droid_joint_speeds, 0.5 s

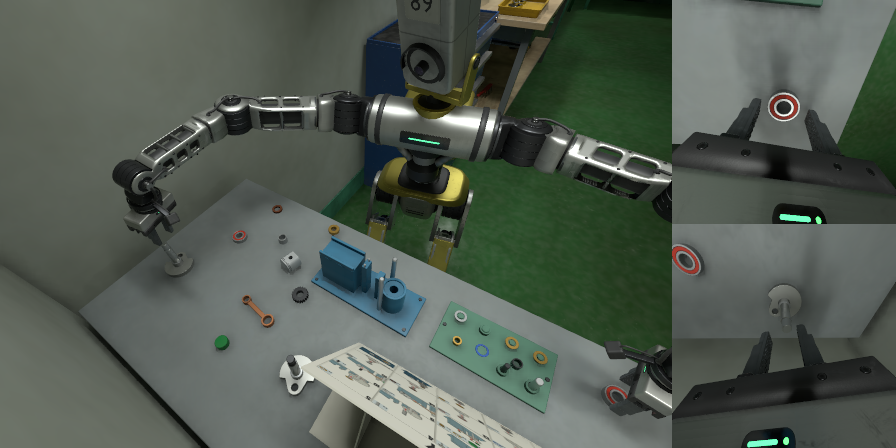R joints 106 63 -110 57 -93 87 -100, 483 -581 152, 2 -21 -98, 100 5 0, 36. L joints 97 73 -115 77 -84 73 -109, 430 511 34, 0 0 -100, -93 36 0, 63. Torso joints 348. Base. Camera 786 74 764, -60 -29 -75, -38 92 -5

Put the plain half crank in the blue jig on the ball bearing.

[0.00, 0.00, 0.00, 0.00, 0.00, 0.00, 0.00, 0.68, 0.02, -0.04, -0.12, -0.03, 0.05, -0.10, -0.01, 0.43, -0.002, 0.000, 0.000, 0.000]
